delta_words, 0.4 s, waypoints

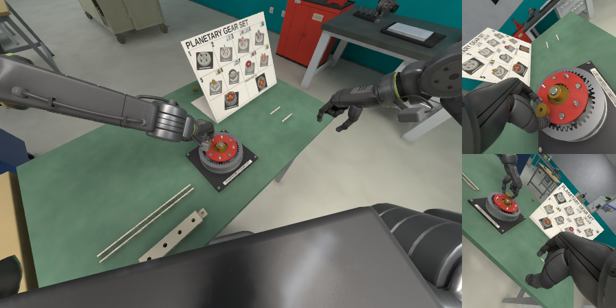R 267 303 296, 0 100 1, -74 -1 67, 25, tips 12 13 105, 12 66 106, 5 36 62, -9 33 55, -18 33 50. L -76 401 300, -1 100 -1, -42 -2 -91, 14, tips 13 -21 104, 13 -58 105, 5 -37 53, -8 -34 48, -18 -34 43. Base. Head -13 57. Camera 485, 0 84 54, 100 0 0

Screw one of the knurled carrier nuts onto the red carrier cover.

R right 0 open 1t500501500i500499500m500501500r500500500l500500500 L up 1 away 1 tipaway 1 ccw 46 close 4t499495499i501505499m500501509r500500508l500502506 B500500500 E501500
